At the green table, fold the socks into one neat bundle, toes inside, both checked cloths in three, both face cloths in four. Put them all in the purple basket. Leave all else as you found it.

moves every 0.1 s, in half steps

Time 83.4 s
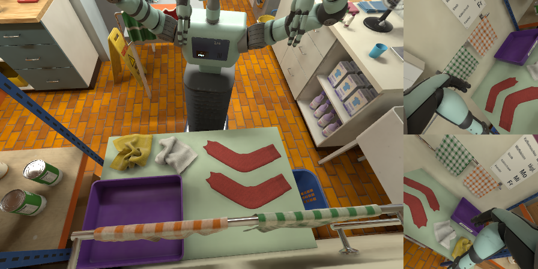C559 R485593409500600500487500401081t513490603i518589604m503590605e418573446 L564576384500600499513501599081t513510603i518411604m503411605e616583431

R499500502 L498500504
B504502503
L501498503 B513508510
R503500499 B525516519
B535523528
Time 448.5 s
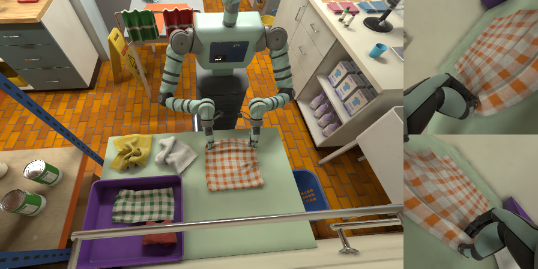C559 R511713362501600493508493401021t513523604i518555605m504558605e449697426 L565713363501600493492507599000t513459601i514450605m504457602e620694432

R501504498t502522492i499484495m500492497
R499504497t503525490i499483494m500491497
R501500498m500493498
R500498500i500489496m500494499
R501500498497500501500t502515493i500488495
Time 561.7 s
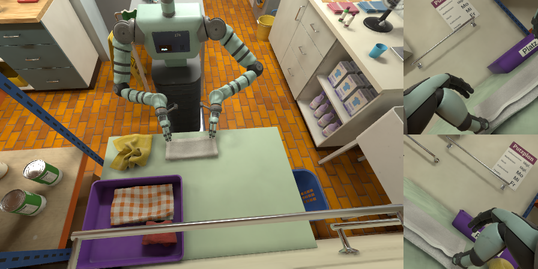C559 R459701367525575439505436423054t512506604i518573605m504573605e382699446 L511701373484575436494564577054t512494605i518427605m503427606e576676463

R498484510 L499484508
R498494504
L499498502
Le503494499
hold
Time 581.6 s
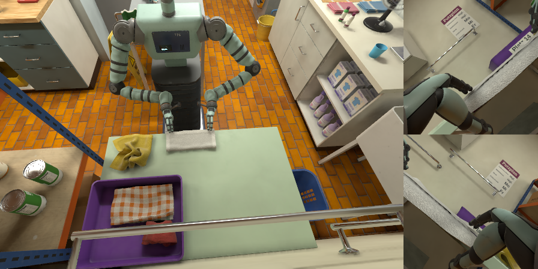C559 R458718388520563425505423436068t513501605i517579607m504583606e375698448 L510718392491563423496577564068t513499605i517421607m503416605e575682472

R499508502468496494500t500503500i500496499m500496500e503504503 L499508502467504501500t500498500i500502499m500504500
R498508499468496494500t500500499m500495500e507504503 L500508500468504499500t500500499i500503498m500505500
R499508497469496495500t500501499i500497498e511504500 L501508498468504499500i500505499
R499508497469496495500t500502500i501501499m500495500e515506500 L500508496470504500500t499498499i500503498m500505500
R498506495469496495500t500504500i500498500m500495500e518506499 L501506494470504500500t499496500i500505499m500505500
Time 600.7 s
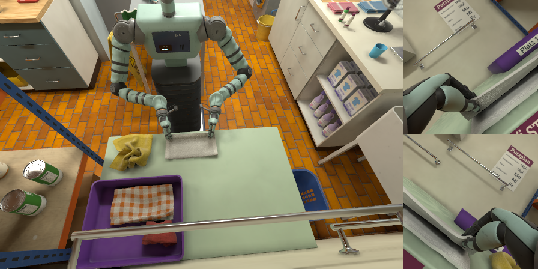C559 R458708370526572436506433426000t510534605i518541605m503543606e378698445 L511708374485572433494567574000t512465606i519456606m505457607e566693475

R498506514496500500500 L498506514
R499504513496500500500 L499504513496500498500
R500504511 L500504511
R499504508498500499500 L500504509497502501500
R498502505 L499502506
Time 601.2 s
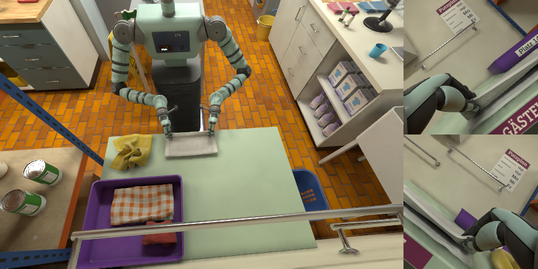C559 R458709372526571434505431428000t510534605i518541605m503543606e377699448 L511709376484571431495569572000t512465606i519456606m505457607e565695479

L498500504498500499500
hold
hold
R499498497 L501496498
R498496495i497481490 L502494496t504467484
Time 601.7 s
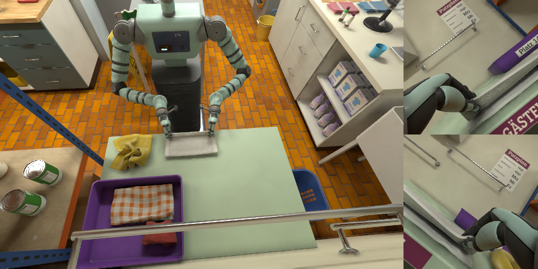C559 R458709372526571434505431428000t510534605i518541605m503543606e377699448 L511709376484570431495570572000t512465606i519456606m505457607e565695479

R499494493t505523489i498487493m501492495e498492490 L502494496t503475489i497517492m499509495
R501494494t503511496i499495498m500497498e499492488 L502496496t502488496i498509497m499505497
R500494496t503497499i500507500m500506499 L502496496t501503499i499496500m499496499
R499494497t503500499i500504500m500502499 L502494496t501499499i499500500m499501499
R499494497t503495499i500512500m501507499 L500492496t501503498i499496499m499496499
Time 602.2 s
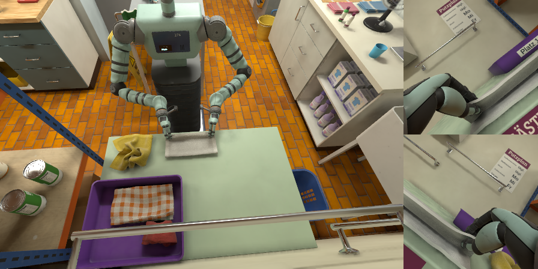C559 R458708370526571434506431428002t512532604i518546605m503546605e377698446 L511707374484570431495570572001t512468606i518455606m503455606e565694478

R500494496t502497500i499506500m500503500 L500494496t502498498i500497499m500500499
R500494496t501492500i499509499m500507500 L500494496t502503497i500493497m500493498
R500494496t500496501i500502500m500503501 L499494497t501502499i500496498m500497500
R499494497t499492500i500506500m500508500 L499494497t500508499i500493499m500493500
R500494500t499497500i500502500m500503500 L501494498t500506501i500495501m500495501
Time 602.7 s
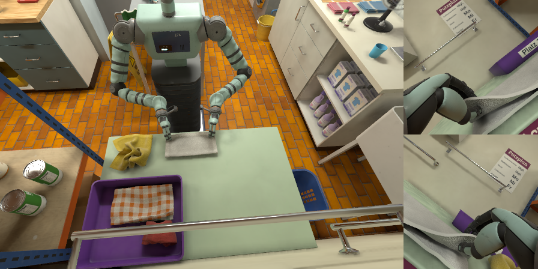C559 R458706368526571434506431428019t513524605i518556605m503555605e378697445 L511706373484570431495570572012t513473603i518447604m503449605e566694476

R501494498t500492500i500507500m500508500 L501494498t500510501i500491501m500490500
R501494498t500498500i500502500m500502500 L499494497t500505501i500496501m500495500
R500496500t500493500i500506500m500507500 Lt500509501i500492501m500492500
R499496502t500498500i500501500m500502500 L499496502t500503500i500498500m500498500
R498496505t500493500i500507500m500507500 L499494506t500507500i500494500m500493500
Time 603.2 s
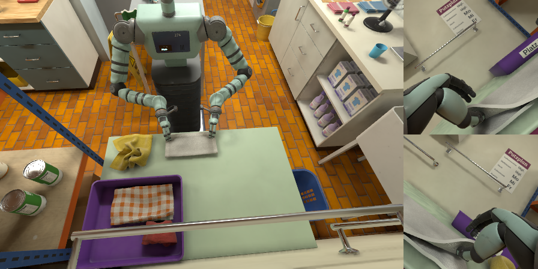C559 R458705368526571434506431428031t513517604i517561605m503562605e378697444 L511705372484570431495570572030t513482604i518439605m503439605e566693475

R498496510t500498500i500502500m500502500 L498494510t500502500i500499500m500498500
R498496514t500493500i500507500m500506500 L498496514t500507500i500493500m500493500
R498496519t500498500i500502500m500501500 L498496519t500502500i500498500m500498500
R499496522t500493500i500507500m500506500 L499496522t500507500i500493500m500493500
R499494522t500498500i500501500m500502500 L499496522t500502500i500498500m500498500
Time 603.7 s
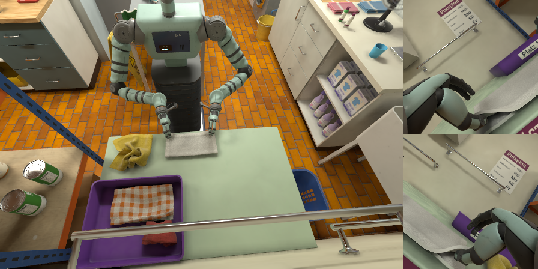C559 R458704372526571434506431428045t512511605i518569605m503568605e377698447 L511704377484570431495570572044t513489604i518432605m503432605e567693478

R498492519t500493500i500506500m500507500 L498492519t500507500i500493500m500493500
R497486516t500498500i500501500m500502500 L497486516t500502500i500498500m500499500
R497480516t500493500i500507500m500507500e494498499 L497480516t500507500i500494500m500494500e510490502
R499478517t500494500i500506500m500506500e495496498 L497476516t500507500i500494500m500494500
R500484511 L500484511i500494500
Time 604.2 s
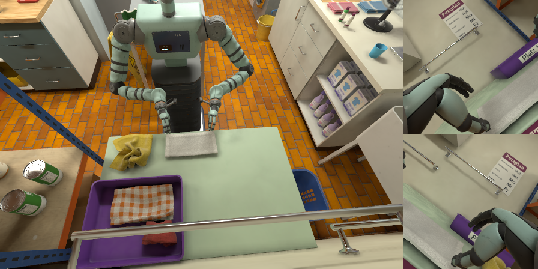C559 R458700376526571434506431428060t512503605i518576605m503576605e376698448 L511700381484570430495570572060t513497604i518424605m503425605e569692480

hold
Ri500501500
hold
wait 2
L492498494505512493500t500501500i500499500m500498500
L484498486509524489500t500502500i500498500m500497500
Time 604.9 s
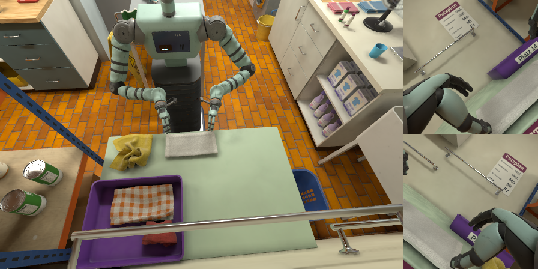C559 R458700376526571434505431428063t512501605i518577605m503577605e376698448 L509699380482572433502568573065t513499604i518422605m503422605e570690478

L483498484510528487500t500502500i500498500
L483498484510528487500t500502500i500498500m500498500
L483496484510528487500t500502500i500498500m500498500
L482496486511530485500t500502500i500498500m500498500
L482496486511530485500t500502500i500498500
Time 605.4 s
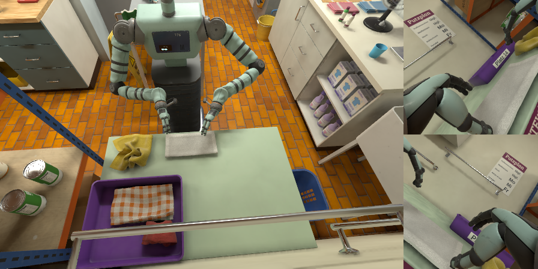C559 R458700376526571434506431428063t512501605i518577605m503577605e376698448 L504700375476581446531559575071t513503604i518419605m503419605e578674465

L484496486510528487500t500502500i500498500m500498500
L484496486510528487500t500502500
L484496486511530485500t500502500i500498500m500497500
L482498486511530485500
L482498487510528487500t500502500i500498500m500498500
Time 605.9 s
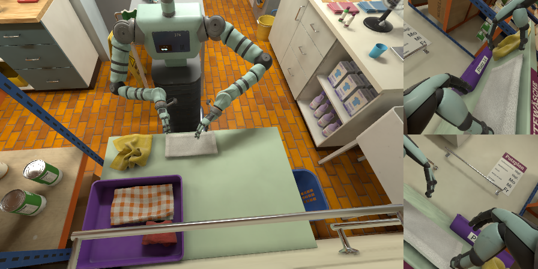C559 R458700376526571434505431428063t512501605i518577605m503577605e376698448 L499700371475589461558546567077t512506604i518416605m503416605e578654451

L483496488510528487500
L483496488511528485500t500502500i500499500m500498500
L482496487511528485500
L480498487510526487500i500499500
L480500487510526487500
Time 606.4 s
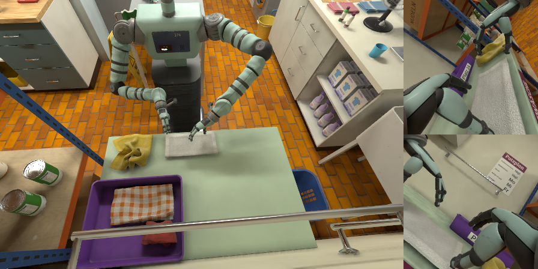C559 R458700376526571434505431428063t512501605i518577605m503577605e376698448 L494700368477594474577533554081t512508604i518414605m503414605e566627434

L480502487509526484500t500501500i500499500m500499500
L480502487509526484500e401438456
L480504487509528484500t500501500i500499500m500498500e405464462
L479508488509528484500t500501500e413484468
L478510490511526485500i500499500e428502475
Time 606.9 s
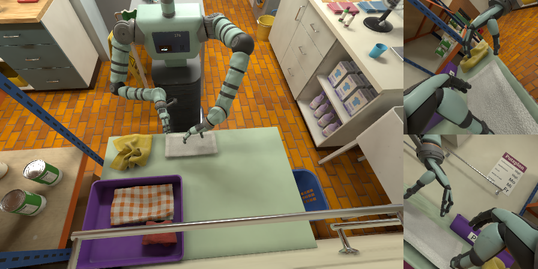C559 R458700376526571434505431428063t512501605i518577605m503577605e376699448 L488702364487599489594516531081t512509604i518413605m503412605e541613423

L480510491511526485500t500501500e441514480
L484510493508526486500t500501500i500498499m501499500e450520484
L488512497508526486500e458528486
L492514499508526488500m500499500e466534487
L496516500506516492500m500499500e482530492
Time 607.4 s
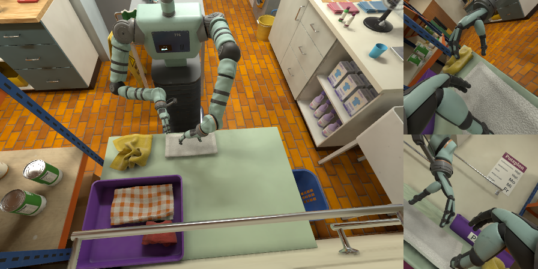C559 R458700376526571434505431428063t512501605i518577605m503577605e376698448 L485706363498600500600502508081t512510603i518411604m504411605e527619418

L499520502502504496500
L499520502
L501518503
L501516503e509520500
L499514502e511520500
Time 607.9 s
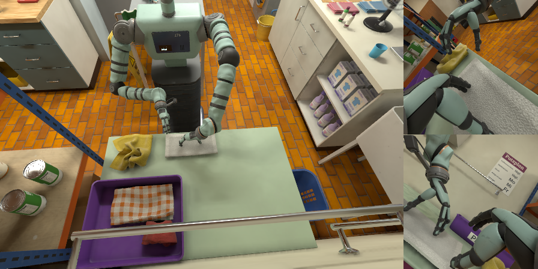C559 R458700376526571434505431428063t512501605i518577605m503577605e376698448 L485711363499600500600501508081t512510603i518411604m504410605e528625417

L500508500e506514501
L501506503e504510500
Le504506500
L499500502t500501500
hold
Lt501501500
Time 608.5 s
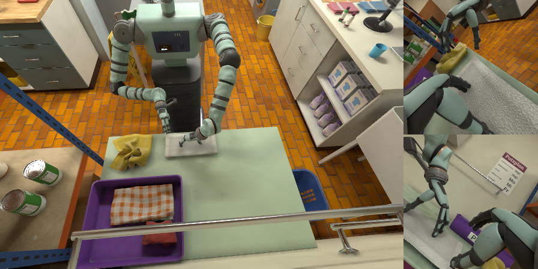C559 R458700376526571434505431428063t512501605i518577605m503577605e376698448 L485712363499600500600501508081t512510603i518411604m504410605e529627417

hold
L499502502500498500500
L500502500500494500500
L503502497500486500500
L504502495500478500500m499500500
L508500492500474500500
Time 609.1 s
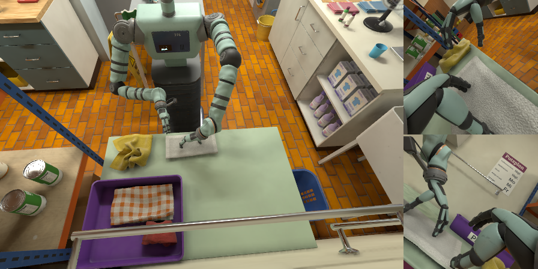C559 R458700376526571434505431428063t512501605i518577605m503577605e376698448 L486713362499600500598501518081t513511603i518411604m504410605e530626418

L511500490500474500500
L512502488500474500500i499500500
L514500489500474500500
L516500489500472500500m499501500
L516502488498472499500
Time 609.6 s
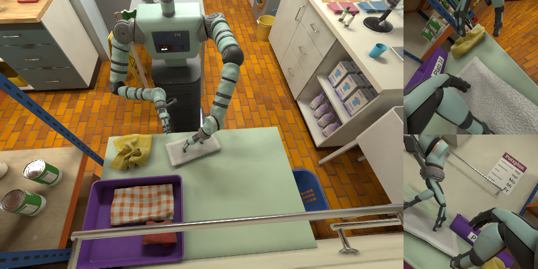C559 R458700376526571434505431428063t512501605i518577605m503577605e376698448 L489713359498600500591501542081t513511603i517411604m503410605e532623418

L516500488498474499500m500501500
L517500490500474500500
L518502493500474500500t499500500i501501500
L518500493500474500500i501502500
L519500496500472500500i500503500
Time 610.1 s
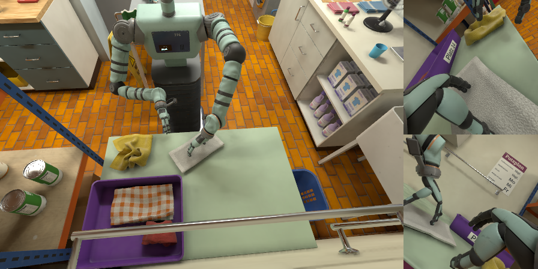C559 R458700376526571434505431428063t512501605i518577605m503577605e376698448 L493713356499600499577501563081t513511603i518412604m503411605e533621419

L522500494500472500500i500503501
L524500495500474500500i500505502
L526502496498474499500
L526502496498472499500i500505501
L525500498500472500500i500505501
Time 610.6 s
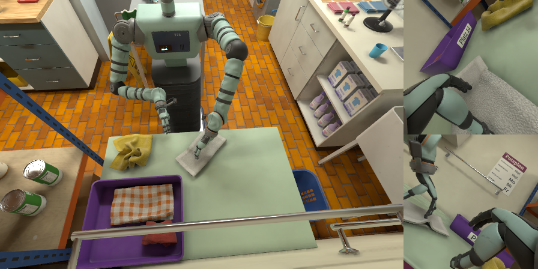C559 R458700376526571434505431428063t512501605i518577605m503577605e376698448 L500713354499600498558502581081t513511603i518416605m504411605e535618420

L524500500500474500500
L523502502501474498500m500499501
L523502503501474498500i500503501
L523500503500476500500
L524500506500476500500i499504501m499499500
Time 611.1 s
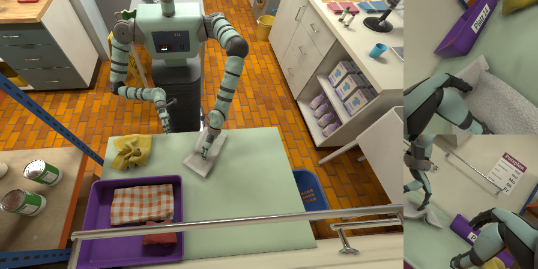C559 R457700376526571434505431428063t512501605i518577605m503577605e376698448 L506713354499600499536502593081t513511603i518419606m504411606e535615421

L523502508500476500500
L523502508500476500500i500502500m499499499
L521502507501478498500i500501500
L520502509501478498500
L517502510500476500500
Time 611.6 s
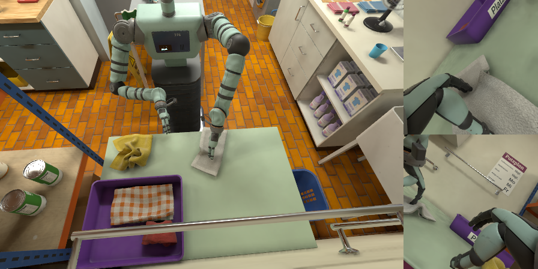C559 R458700376526571434505431428063t512501605i518577605m503577605e376698448 L512713355500600498515502599081t513511603i517419606m504411605e536613421

L514502508500476500500i500501500m499499500e505498502
L511502509500478500500e510502502
L511502509500482500500e512502503
L507502510501488498500i500501500m499499500e509500504
L506502511501492498500e510504502
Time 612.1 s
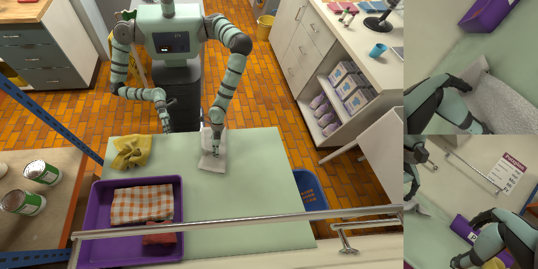C559 R458700376526571434505431428063t512501605i518577605m503577605e376699448 L515713357500600498496502600081t512510603i517419606m503410605e539612422

L503502512502492501500e512504503
L500502509i500502501e508504501
Lt501500500e502500501
L499502502
hold
